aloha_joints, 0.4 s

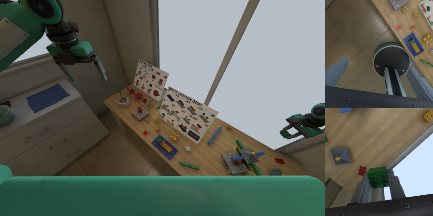R joints 67 94 -88 90 91 -69 -107, 406 -702 261, 0 -1 -100, 98 21 0, 31. L joints 94 55 -65 113 104 -115 62, 490 284 578, 0 0 -100, 0 -100 0, 110. Torso joints 790. Base. Camera 131 -2 826, 64 0 -77, 0 -100 0
[1.643, 0.966, -1.131, 1.975, 1.822, -2.008, 1.074, 1.00, 1.163, 1.645, -1.536, 1.567, 1.594, -1.196, -1.861, 0.28, 0.790, 0.000, 0.000, 0.000]

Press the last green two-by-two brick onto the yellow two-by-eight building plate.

[1.642, 0.966, -1.131, 1.974, 1.821, -2.007, 1.073, 1.00, 1.337, 1.692, -1.568, 1.831, 1.533, -1.341, -1.500, 0.00, 0.791, 0.000, 0.000, 0.000]
